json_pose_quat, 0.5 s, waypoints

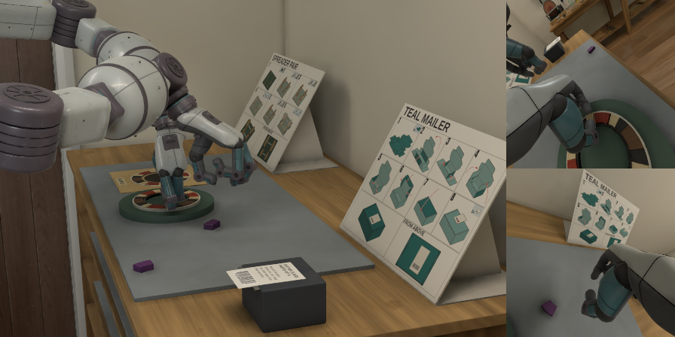R 733 -105 1012, 1 0 -100, 91 -41 1, 14, tips 24 34 133, 26 82 136, 9 54 93. L 624 52 927, 0 11 -99, -16 98 10, 6, tips 24 -37 134, 27 -74 136, 9 -54 81. Base. Camera 610 -1756 1506, 11 96 -27, 99 -12 -2
{"right": {"position": [0.733, -0.105, 1.012], "rotation": [0.000, 0.841, 0.541, 0.005], "gripper": 0.014, "thumb": [0.024, 0.034, 0.133], "index": [0.026, 0.082, 0.136], "middle": [0.009, 0.054, 0.093]}, "left": {"position": [0.624, 0.052, 0.927], "rotation": [0.007, -0.080, 0.995, 0.053], "gripper": 0.006, "thumb": [0.024, -0.037, 0.134], "index": [0.027, -0.074, 0.136], "middle": [0.009, -0.054, 0.081]}, "base": [0.000, 0.000, 0.000]}

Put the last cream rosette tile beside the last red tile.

{"right": {"middle": [0.008, 0.055, 0.092]}, "left": {"position": [0.623, 0.053, 0.922], "rotation": [0.004, -0.071, 0.997, -0.001], "gripper": 0.000, "thumb": [0.024, -0.041, 0.132], "index": [0.027, -0.071, 0.134], "middle": [0.009, -0.054, 0.082]}}
